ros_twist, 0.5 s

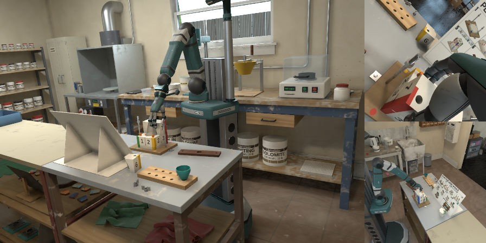R 446 141 956, -9 -6 -99, 93 35 -10, 68, tips 15 5 124, 24 88 125, 6 88 125. Base. Camera 1182 1421 1346, -55 -79 -26, -81 59 -8

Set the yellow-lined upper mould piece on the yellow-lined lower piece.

twist: {linear: {x: 0.003, y: 0.004, z: 0.056}, angular: {x: -0.02, y: 0.00, z: 0.04}}
gripper: {position: 0.068}
thumb: {thumb_x: 0.000, thumb_y: 0.000, thumb_z: 0.000}
index: {index_x: 0.000, index_y: 0.000, index_z: 0.000}
middle: {middle_x: 0.000, middle_y: 0.000, middle_z: 0.000}
cmd_vel: {linear: {x: 0.000, y: 0.000}, angular: {z: 0.000}}
